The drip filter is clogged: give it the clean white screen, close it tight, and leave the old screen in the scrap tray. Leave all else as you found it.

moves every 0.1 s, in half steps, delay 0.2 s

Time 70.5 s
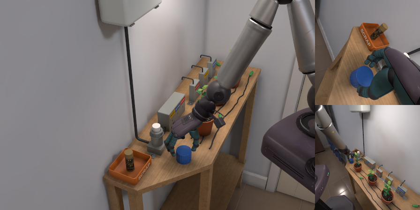C536 R514702462500600500402500482052t515515624i524581625m506582625r490540566l478539559e581574484

Rt501515497i499496499m500496498r500500498l501500499
R504502499t503533492i499489498m500490497r500500497l501500497
Rt504544484i498482496m499482494
Rt504542485i498480495r500500497l501500497
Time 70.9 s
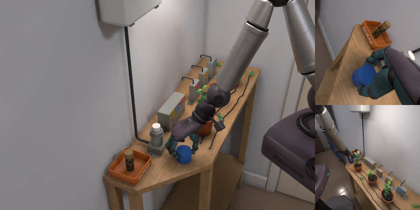C536 R514704462500600500402500481045t515517624i524576625m506577625r490540565l479539559e580575485

Rt504542484i498477494m500478493r500500497l501500497
R502498499
R502482499500494500500t504541485i498478495r500500497l500500498
R502464499500484500500t504539486i497480495m499480494l500500498
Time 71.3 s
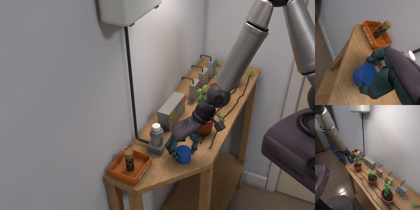C536 R514704462500600500402500481043t515519624i524576625m506578625r490540562l479539555e580575485

R497438503500472500500t504535488i497482496m499481495r500500497l500500498
R494420506500462500500t504532491i497484497m499483496l500501498
R488408510500456500500t503529492i498485497m500485496r500501498
R485406513500452500500t503528492i498486497
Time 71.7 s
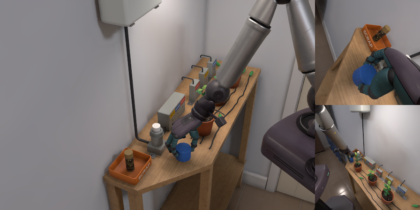C536 R514698462500600500404500471043t515519624i524576625m506578625r491540559l479539553e588573492

R482406516500452500500t502526493m500486496l500501499
R478410517498450501500i498486498r499501499
R469426522498450501500t503530492i498485497m499484496l500501499
R458444528498450501500t503533491i498483497r499501499l500501499
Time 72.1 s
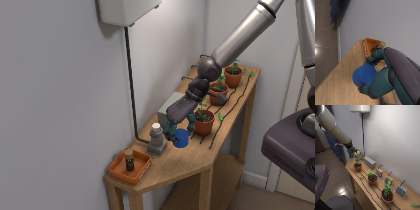C536 R511682465501600501416501446044t515518624i524576625m506578625r491541557l479541552e600579507

R444466534500452500500t503533490m500483495r500502499
R435480539500452500500
R433488540500454500500
R441494538500456500500t503532490
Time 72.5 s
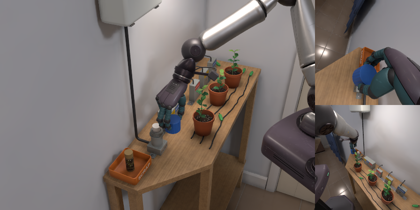C536 R503673470500600500435500424043t516518624i524576625m506577625r490542556l478542551e595591518

R458504526500464500500
R478516515500470500500t503531491i498484496m499484495
R492528507500474500500
R499532503500476500500
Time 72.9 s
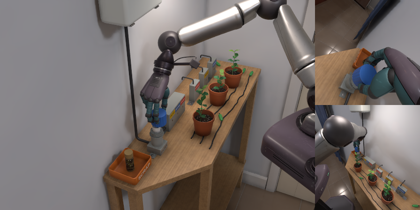C536 R493673476500600500456500410043t516518624i524576626m507577625r490543556l478542551e585602522

R502532499500478500500
R502528499500482500500t502533490
R504518499500488500500
hold
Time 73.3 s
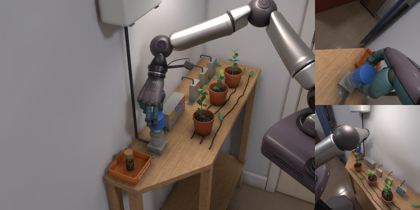C536 R492678476500600500469500405043t516518624i524576625m506577625r490543556l478542551e581608524

hold
hold
R502498499502500499500
R502500499
R502504499
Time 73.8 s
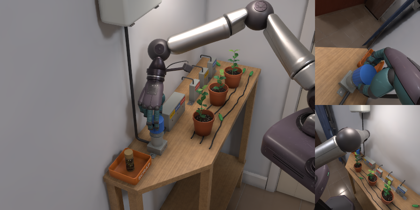C536 R492680476500600500473500404043t515518624i524576625m506577625r490543556l478542551e580609524

R502508499502500499500
R501512497
R501512497
R504510499
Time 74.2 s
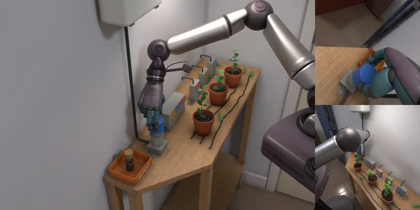C536 R492681476501600501473501404043t515518624i524576625m506577625r490543556l478542551e579609523

hold
hold
R502500499
hold
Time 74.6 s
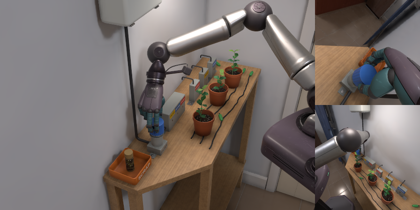C536 R492683476501600501473501404043t515518624i524576625m506577625r490543556l478542551e579610524

R502500499500508500500
R502500499500524500500
R501500497500550500500
R503500497502578499500
R503500497502602499500
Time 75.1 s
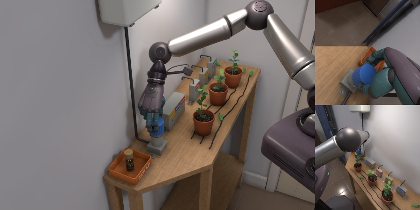C536 R492683476501600501462501408043t516518624i524576625m506577625r490543556l478542551e581607523

R503502495502622499500
R503502497501622502500
R503502497501610502500
R502502499501594502500
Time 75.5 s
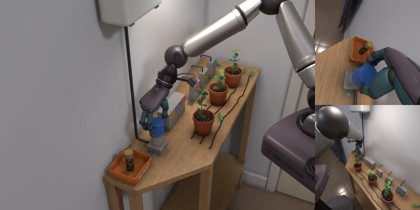C536 R492683476503600500414502450043t514518624i524575625m506577625r490543556l478542551e587586510

R502502499502584499500t504534490i498484497m500483496e474424330
R502502499502576499500
R502502499502570499500e474464345
R504500499500566500500
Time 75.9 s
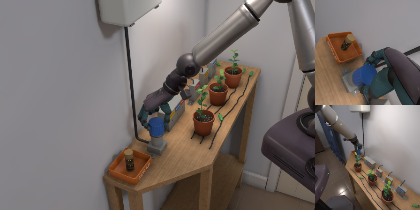C536 R492683475502600499400502500043t514518624i523576625m506577625r490543556l478542551e584571482

R504500499500566500500e478492369
R504502499501574497500e476502378
R502500499501586497500
R502500499503598497500e469520394
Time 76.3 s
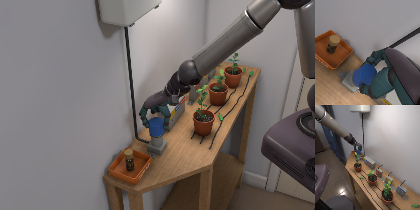C536 R492683475501600498408502539043t514519624i523576625m506578625r490543556l478542551e580569459

R502500499504612499500
R503502501504624499500t505532490
R502502499501626497500
R502502499501618497500
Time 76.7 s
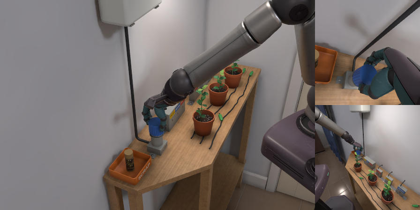C536 R491683476500600498448502585043t515519624i523576625m506578625r490543556l478542551e574573443

R502502499499594498500
R503502497499568498500t502525494i499487498m500488497
R503500497499540498500t500509499i500496500m500496500
Rt500499500i500501500m500501500
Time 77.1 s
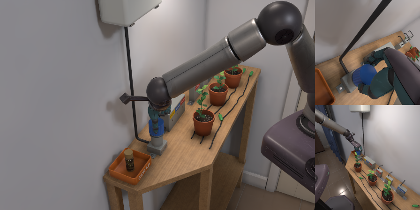C536 R491683476499600499506501600043t516518624i524576625m506577625r490543556l478542551e565581437

R503502497500490500500t500497500i499503500m500503500
R504502499500466500500t500495500i499504500m500504500
R504500499500434500500t500490500i500508500m500507500r500498504l500499504
R503498501500410500500t500493500i500507500m500506500r500499503l500499503
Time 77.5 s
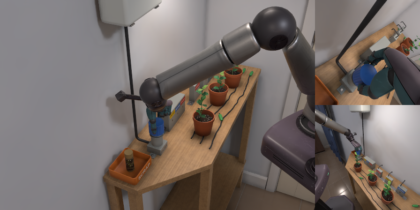C536 R491684476499600499507501600050t516515624i523580625m506581625r490543556l478542551e565581436

R503498501498386501500t500497500i500502500m500501500r500498507l501498506
R504498501498374501500i500498500r500500504l500499503
R504498499500376500500r500500504
R504498499501386502500r500500502l500500502
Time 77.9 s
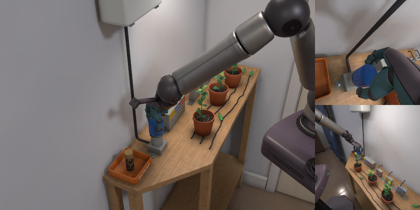C536 R491684476501600498449502586061t515509624i523585626m506585625r490541562l478540556e574573442

R504498499501400502500r500500502
R503498501501414502500
R503496501499426503500t500501500r500500502l501500502e521498621
R503498501499432503500r500499501
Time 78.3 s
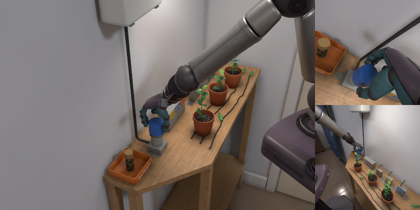C536 R492684475502600499408502540059t515510624i523583626m506584625r490541564l478540558e579569459

R503498501499434503500r500499501e523520640
R503498501499432503500
R502496499499428503500e528552663
R502496499499424503500
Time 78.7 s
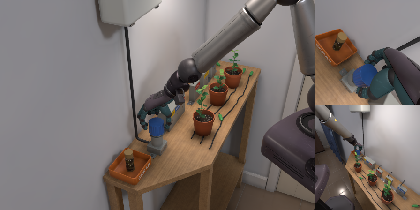C536 R492684476502600500400502501059t515510624i523583626m506584625r490540566l479539559e583571481

R502496499499414503500
R503496501498396501500
R501494504498380501500
R502494506498378501500
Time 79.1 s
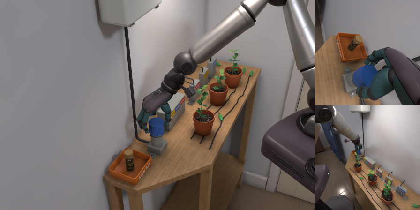C536 R492684475501600501412501453059t515510624i523583626m506584625r490540566l479539559e587586510

R503496503498388501500t500505500i500495500m501490500
R504500499498412501500
R503500497498444501500i500495500m500495500
R504500499499488498500t499499500i500495500m500499500
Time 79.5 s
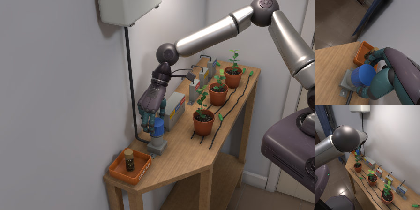C536 R491683476500600501459500409050t516513624i523580626m507577626r490540566l479539559e582610525

R504500499499530498500t499503500i500498500m500497500
R504500499500568500500t501520497i499491499m500489497r500500498l500500498
R504500499500596500500t503537490i499484496m499482494r500500497
R504500499500618500500t505543486i498481495m499479492l500500497
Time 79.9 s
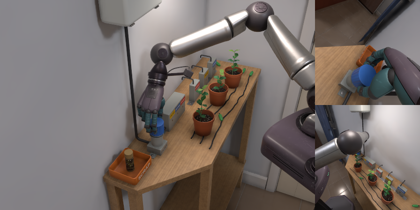C536 R491683476501600500453500412046t514514624i523576626m507575626r490540566l479540559e583608525

R504500499500624500500t505538488i498483496m499481493r500500497
R504500499501612502500t505537489i498482496m500480493r500500497l501501498
R504500499501596502500t505532491i499485497m500482495l501501498
R504500499501584502500t505526494i499488498m500485496r500500497l501501498e475408326
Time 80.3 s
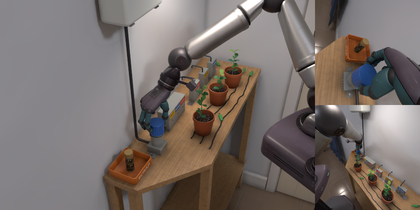C536 R491684476501600500408501460043t513516624i523575625m506575625r490540562l479540556e587584507

R504500499500576500500t505518497i499492499m500489498l500500498
R504500499500568500500t505513498i499494499m500491498r500501497l500500498e472454337
R504500499500564500500t504510499i500495500m500492499l500500498e474472345
R506498498503562501500i500495499r500501498l500500498e478484356
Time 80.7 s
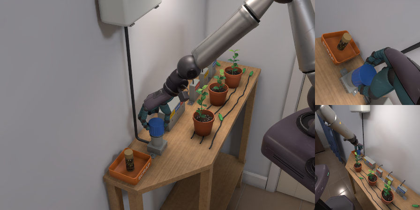C536 R491684476501600499400501506045t514516624i523576625m506575626r490540559l479540553e583571479

R505498496502566499500t503515498i499493499m500490498l500501499e480496368
R505500496502580499500t503523496i499489498m500487496r499501499l500501499e476506378
R503498497502592499500t503524495i499487498m499485495
R503498497503608501500r499501499
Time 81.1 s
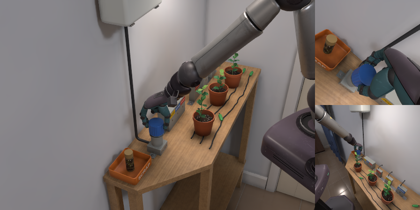C536 R492684476501600499410501543045t515516624i524576625m506575626r490541557l478541552e579569457

R501498497503620501500r500501499
R503498497502628499500
R503498497502624499500m500486496
R503498495502608499500
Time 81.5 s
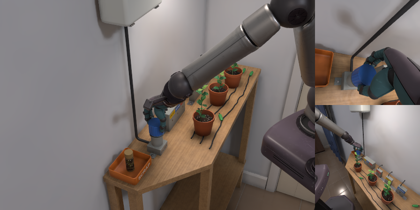C536 R492684476500600499456501590044t515516624i524576625m506575625r490543556l478542551e573574442

R503498495502582499500t503522496i499489498
R501498496500556500500t501511498i499494499m500493498
R501498496499530498500t500499500i500499500m500499500
Rt500498500i500502500m500502500
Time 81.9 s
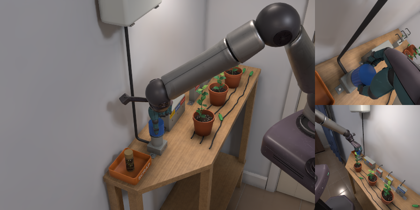C536 R492684476499600500508500600045t515516624i524576625m506575626r490543556l478542551e565581436

Rt500496500i500504500m500504500
Rt501494500i500507500m500508500r500499502l500499501
Rt500495500i500506500m500507499r500497503l500499504
Rt500498500i500503500m500504499r500498506l500499503
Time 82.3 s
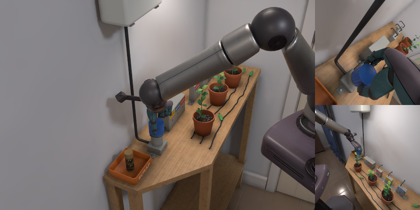C536 R491684476500600500514500599054t515512624i524581626m506580626r490542556l478541551e563582436

Rr500499504l501499505
Rm500499500r500500503l500500503
Rr500500502l500500503
R503500501r500500502l500500502
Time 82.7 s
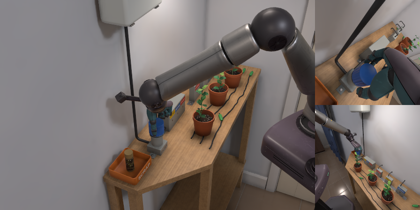C536 R491684476500600500514500599059t515510624i524584626m506584625r490540562l478540557e563582436

Rr500500502
Rr500500502
R504498501r500500502l501499501
Rr500500502
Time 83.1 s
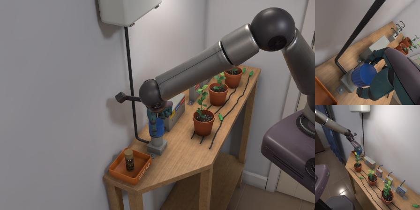C536 R492684476500600500514500599059t515510624i524584626m506583625r490540565l478540559e563583436

hold
R502498499501498502500
R502498499501484502500
R502498499500466500500
R503498501500436500500
R503500501500412500500
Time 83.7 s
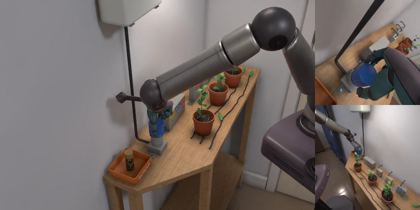C536 R492684476500600500509500600059t515510624i524584626m506583625r490540566l479539559e565581437

R503498501500388500500
R504498499500374500500
R503498497500376500500
R504500499499386503500
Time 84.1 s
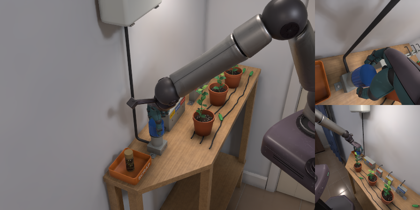C536 R491684476501600500458500591059t515510624i524584626m506583625r490540566l479539559e573574442

R504500499499400503500
R503498501499414503500
R503496501499428503500e522496623
R501496502498436501500
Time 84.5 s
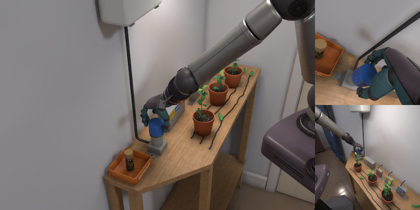C536 R492684476501600500411501545059t515510624i524584626m506583625r490540566l479539559e579569458

R500496500500438500500e523518640
R500498500500434500500e525534654
R502498499498430501500
R502498499498428501500e529570671
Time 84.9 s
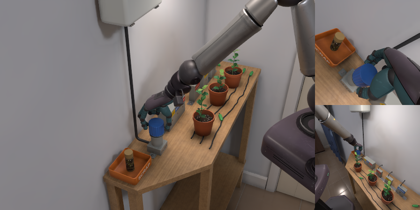C536 R492684476501600501400501508059t515510624i524584626m506583625r490540566l479539559e583571480

R501494502496422501500
R502494499498406501500e518628672
R503496501498388501500
R501496502498380501500
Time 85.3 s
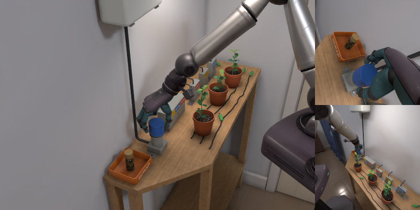C536 R492684476501600501407501464059t515510624i524584626m506583625r490540566l479539559e587586510

R501496504496384501500t500505500i500495500m500496500
R503498501498404501500i500490500m500495500
R504500499498430501500t500505500i500495500
R505500496500470500500t500504500i500495500m500495500
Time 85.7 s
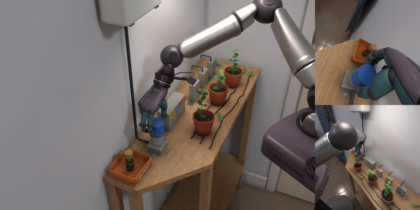C536 R491684476500600501449501414055t515512624i524581626m506582625r490540566l479539559e583611526

R504500499500512500500t500499500i500501500m500495500
R504498499500554500500t499500500i500499500m501500500
R502500499500586500500t501515498i499492499m500495499r500500499l500500499
R503500501500610500500t503532493i498484497m500487496r500500497l500500498
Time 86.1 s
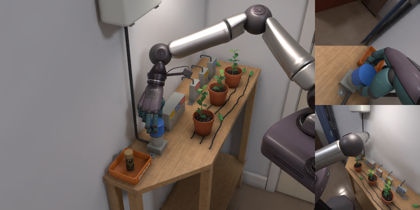C536 R492684476500600500462500407049t515514624i524577626m506577625r490540566l479539559e582611526

R504500499500622500500t505543485i498477494m499479493l501500497
R504500499501614502500t504540487i498479495m499482494r500500497
R504500499501600502500t504538488i497478495m500481494r500500497l501501497
R502500499501586502500t504534490i497481495m500483495r500500497e476396329
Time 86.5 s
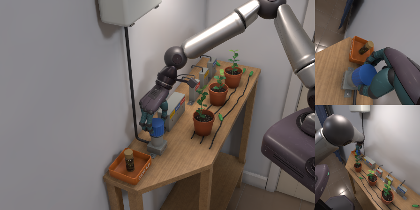C536 R492684476501600500415501447043t514517624i525575625m506576625r490540563l479539557e588587511

R503500501500578500500t504527494i498484497m500486497r500500497l500500498
R503500501500572500500t504519496i498488498m500490498r500500497l500500498e471444333
R504498501500568500500t503514498i498491499m500493499l500500498e472460339
R504498499502564499500t502510499i498493499m500495499r500501497l500501498e474476349
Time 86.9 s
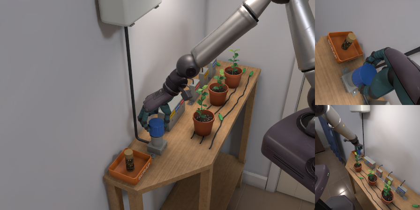C536 R492684476501600499400501496044t514517624i525575625m506576625r490540560l479540554e583572483

R504498499502564499500e476488365
R504498499502574499500t502514498i499490498m500493498l500501499e477500373
R504498499502586499500t503521496i499487497m500489497r499502499l500501499
R504498499504600499500t503524495i498486497m500488497
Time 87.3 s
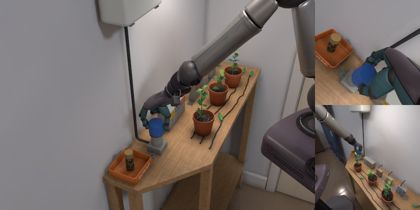C536 R492684476500600499406501534045t514516624i524576626m506577625r491541557l479541552e579569460

R502498499504616499500t503525495i498485497m500488497
R502498499504626499500m500488497r500501499
R504498499504626499500e439550446
R503498497502616499500t502524494i498487497m500489497
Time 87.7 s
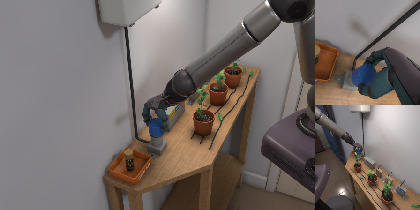C536 R492684476500600499442501581044t515516624i524575625m506576625r490542556l478541551e573573444

R503498497502592499500t502523495m500490497
R503498497501566497500t501516497i499491498m500493498
R503498497501538497500t501505500i500497500m500498500
R504498499499514498500t500498500i500501500m500501500
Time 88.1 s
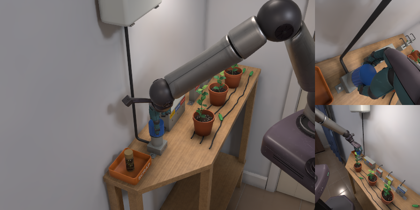C536 R492684476499600500502500600044t515516624i524575625m506576625r490543556l478541551e565581439

R504498499500488500500t500496500i500503500m500503500
R504498499500464500500t501495500i499505500m500505500r500500501
R502498499500434500500t500494500i499508500m500507500r500497503l501498503
R502498499500408500500t500497500i499505500m500504500r500498506l500498505
